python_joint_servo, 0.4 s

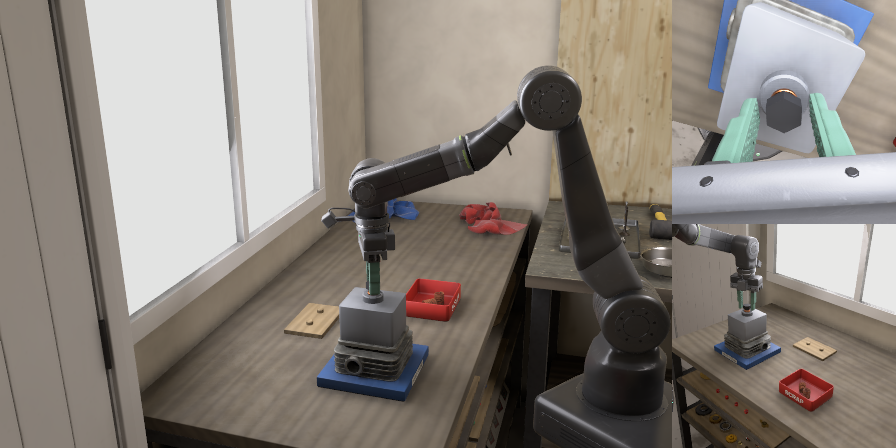R joints -45 30 80 0 70 -15, 453 303 204, 0 0 -100, 87 -50 0, 40. Torso joints 438. Base. Camera -633 1105 785, 79 -52 -31, -56 -83 -4
arm.servo_j([-0.790, 0.515, 1.401, -0.002, 1.225, -0.255])
arm.gripper.move(0.040)
torso.move(0.438)
base.move(0.000, 0.000, 0.000)

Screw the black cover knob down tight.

arm.servo_j([-0.790, 0.515, 1.402, -0.002, 1.225, -1.128])
